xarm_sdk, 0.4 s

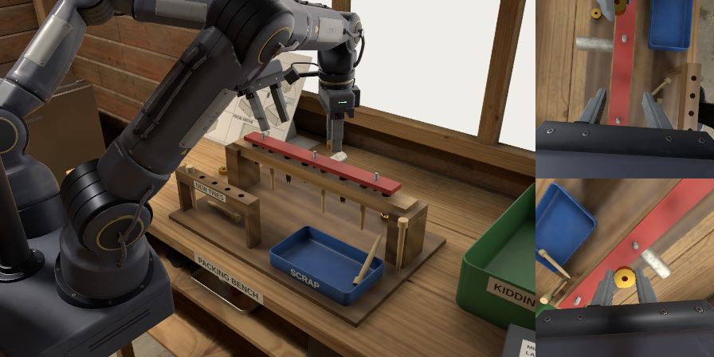R 538 -264 1040, 0 1 -100, 64 77 0, 29. L 516 -119 1056, 0 -42 -91, -100 0 0, 52. Base. Camera -239 -841 1492, 62 62 -48, 69 -72 -4
right.set_servo_cartesian([538.2, -264.1, 1040.0, 179.8, -0.3, 140.1])
right.set_gripper_position(221)
left.set_servo_cartesian([516.5, -118.8, 1056.2, 179.9, -24.8, -90.2])
left.set_gripper_position(401)
base.move(0.0, 0.0, 0.0)

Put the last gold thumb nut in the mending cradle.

right.set_servo_cartesian([569.9, -342.2, 1027.0, 179.7, -0.2, 92.7])
right.set_gripper_position(130)
left.set_servo_cartesian([521.7, -210.9, 1045.9, 180.1, -25.0, -90.2])
base.move(-0.2, 0.1, 0.0)
